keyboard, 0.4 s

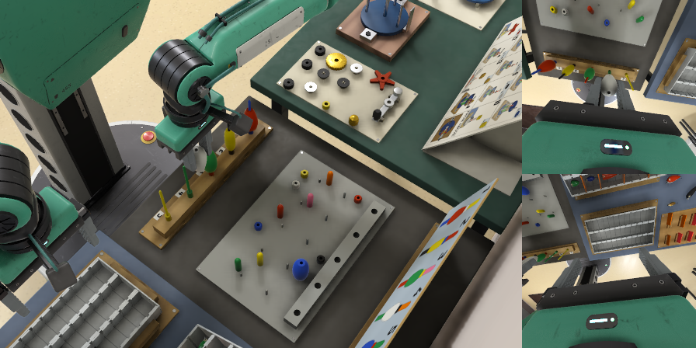R -274 734 311, 0 100 0, -61 0 -79, 110. L -118 858 568, 0 100 0, -61 0 -79, 29. Base. Camera 1797, -1 85 53, 100 2 0

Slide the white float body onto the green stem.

L> a24 r15 w12 x10
